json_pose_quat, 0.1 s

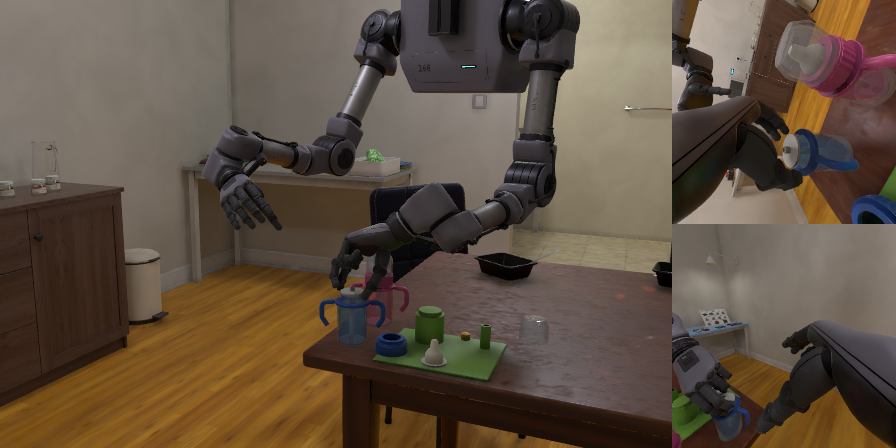R 559 -88 233, -17 72 -68, 76 53 37, 96, tips 15 -12 123, 26 105 124, 5 106 125, -16 106 122, -40 102 103. L 488 67 109, 53 -8 -85, 4 100 -7, 56, tips 14 -11 125, 24 -82 125, 5 -81 125, -11 -40 64, -27 -38 58. Base. Camera 1399 869 475, -72 -67 -19, -68 73 0
{"right": {"position": [0.559, -0.088, 0.233], "rotation": [0.238, -0.362, -0.842, -0.323], "gripper": 0.096, "thumb": [0.015, -0.012, 0.123], "index": [0.026, 0.105, 0.124], "middle": [0.005, 0.106, 0.125], "ring": [-0.016, 0.106, 0.122], "little": [-0.040, 0.102, 0.103]}, "left": {"position": [0.488, 0.067, 0.109], "rotation": [0.274, 0.008, 0.961, -0.039], "gripper": 0.056, "thumb": [0.014, -0.011, 0.125], "index": [0.024, -0.082, 0.125], "middle": [0.005, -0.081, 0.125], "ring": [-0.011, -0.040, 0.064], "little": [-0.027, -0.038, 0.058]}, "base": [0.000, 0.000, 0.000]}

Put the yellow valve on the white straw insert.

{"left": {"position": [0.488, 0.067, 0.110], "rotation": [0.274, 0.010, 0.961, -0.039], "gripper": 0.058, "thumb": [0.014, -0.010, 0.125], "index": [0.024, -0.083, 0.125], "middle": [0.005, -0.083, 0.126], "ring": [-0.011, -0.040, 0.066], "little": [-0.027, -0.038, 0.059]}}
